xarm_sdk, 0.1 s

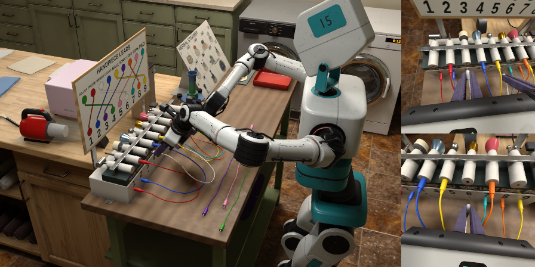R 610 22 68, 58 6 -81, -11 -98 -15, 11. L 633 195 150, 55 -19 -81, -10 -98 16, 11. Base. Camera 140 1474 1119, 21 -81 -55, -97 -25 0
right.set_servo_cartesian([610.2, 22.0, 67.8, -169.5, -34.1, -12.1])
right.set_gripper_position(72)
left.set_servo_cartesian([632.7, 195.4, 150.1, 168.8, -34.1, 0.4])
left.set_gripper_position(72)
base.move(0.0, 0.0, 0.0)

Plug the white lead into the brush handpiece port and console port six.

right.set_servo_cartesian([621.8, 20.9, 53.8, -169.3, -34.3, -12.5])
right.set_gripper_position(0)
left.set_servo_cartesian([639.9, 195.2, 142.0, 168.9, -34.4, 0.3])
left.set_gripper_position(0)
base.move(0.1, 0.0, 0.0)
